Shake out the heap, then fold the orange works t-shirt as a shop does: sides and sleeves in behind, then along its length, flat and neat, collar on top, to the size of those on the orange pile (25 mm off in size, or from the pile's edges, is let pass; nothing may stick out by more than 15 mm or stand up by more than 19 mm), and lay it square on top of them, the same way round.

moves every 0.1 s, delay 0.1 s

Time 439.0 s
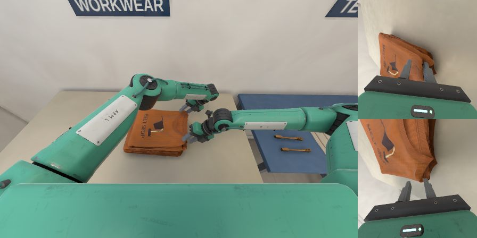C553 R506637320438579499579562501035e628574304 L501646374433574499574567501032e466566328 E500553

L508497499500500497500
L508495498500500497500
L507493498500500496500e505495500
L504491498500500496500
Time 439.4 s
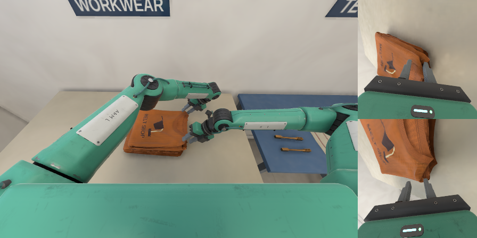C553 R506637320438579499579562501035e628575304 L505645374437577499577563501032e467566328 E500553

L501490498500500496500
L499490498500500496500
L499489498500500497500
L499489498500500497500
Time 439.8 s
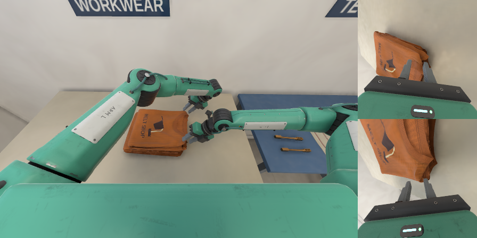C553 R506637320438579499579562501035e628575304 L506642374441581499581559501032e465562329 E500553

L499489498
L499489499500500498500
L499490498500500498500
L499491498500500498500
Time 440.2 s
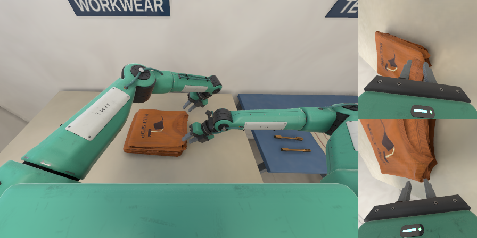C553 R506637320438579499579562501035e628575304 L507638374444583499583556501032e462559330 E500553

L499494499
L499496499
hold
hold
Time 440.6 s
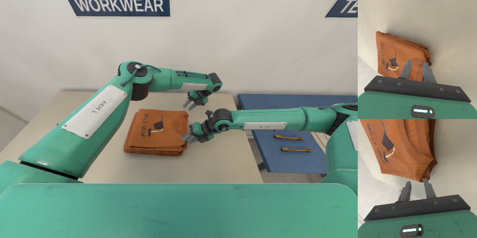C553 R506637320438579499579562501035e628575304 L507635374445584499584555501032e461557331 E500553

hold
R499498499500500497500 L497499499500500497500
R499496499500500493494e491491511 L496499499500500494496
R498494500501500489500e486486517 L495499499501500490500
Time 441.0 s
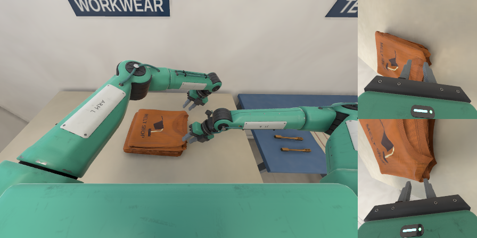C553 R506637320441580499580559501035e628574304 L506635374447585499585553501032e459557331 E500553

R498493500501500487496 L495499498500500488496
R498494499501500485500 L495499498500500487500
R498495499500500485495 L496499498500500487496
R497497500500500485500 L496500499500500488500e473498504
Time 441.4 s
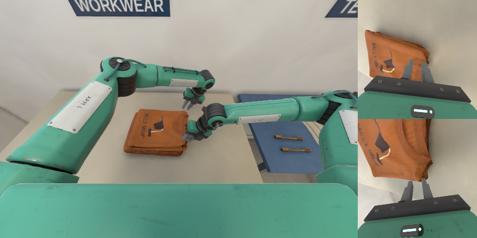C553 R505635320457590500590543501019e621569312 L505636373462592500592538501020e449555333 E500553

R497498500500500485500 L496500499500500488500e473499502
R496500500501500485500 L496501498500500487500e473502502
R494503499500500485496 L495503498500500487495
R492506499500500485500 L495506498500500487500
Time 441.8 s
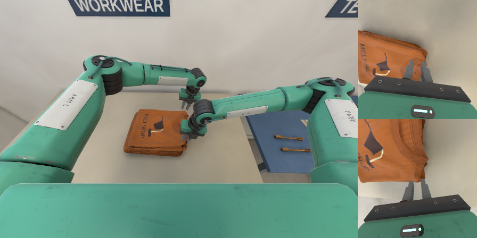C553 R504635321476597500597524501015e610564320 L504636373479598500598521501015e437554334 E500553

R491508499500500486500 L495508499500500488500
R492507499501499489500 L496507499500500490500
R495506499501499492500 L498504499500500493500
R498503499500500496500
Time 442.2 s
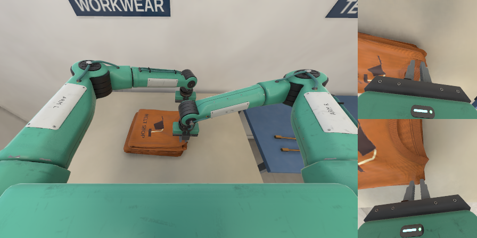C553 R502638320494600500600506502016e596561328 L502639373494600500600506501015e426558334 E500553

L500500498500500499500
hold
hold
R499502499 L500501499
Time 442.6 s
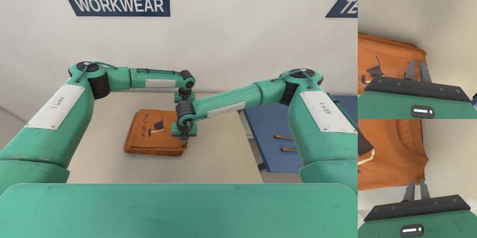C553 R501639321496600500600504501016e592561329 L502640373496600500600504501015e424559334 E500553

R500505499500500499500 L500504499
R500507499 L500507499500500499500
R500509499500500499500 L499508500
R499510499 L499508500501500499500
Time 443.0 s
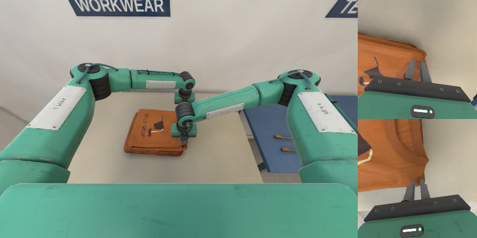C553 R501641321497600500600503501016e592562329 L502642373497600500600503501015e424560334 E500553

R499511499501500499500 L500509499501500499500
R500510499501500499500 L500509498500500499500
R500510499500500499497 L499509499500500499500
R500510499500500499496 L499508499500500499500
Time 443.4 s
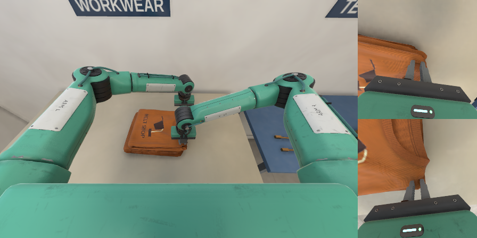C553 R501646321498600500600502501014e590565329 L502646373498600500600502501015e424563334 E500553

R500510499500500499500 L500508499500500499500
R500508499 L500507499500500499497e503504500
R500505499 L500505499500500499496
hold
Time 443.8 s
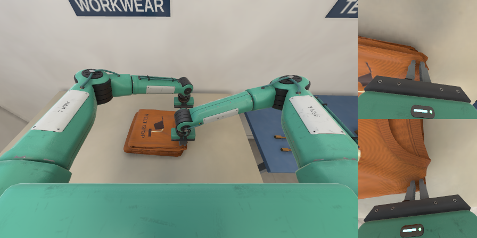C553 R501650321500600500600500501012e589567329 L502650373500600500600500501011e424565333 E500553

R499501499 L500500498500500500503
R499500499500500499503
hold
R500500499
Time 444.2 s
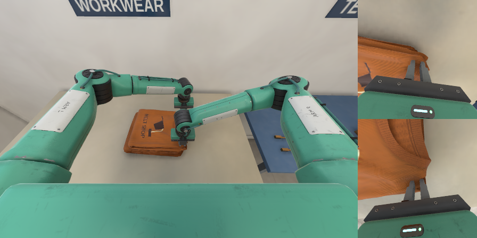C553 R501650321500600500600500501014e589568329 L502650373500600500600500501014e424565334 E500553

hold
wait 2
R500495499 L499494499
R500489499 L499488499
R499482499500500500497 L499482499
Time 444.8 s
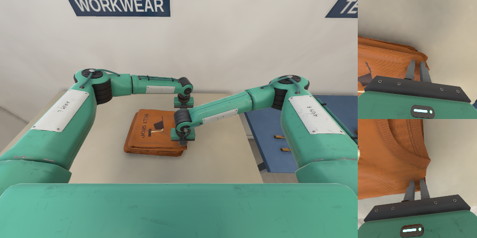C553 R501649320500600500600500501015e589567329 L502649373500600500600500501014e424564333 E500553

R499478499 L500478499500500500503
R499476499500500500505e501485501 L499475499500500500503
R497476499500500500509e499483502 L497475499500500500503
R491480499 L491479499e491486499
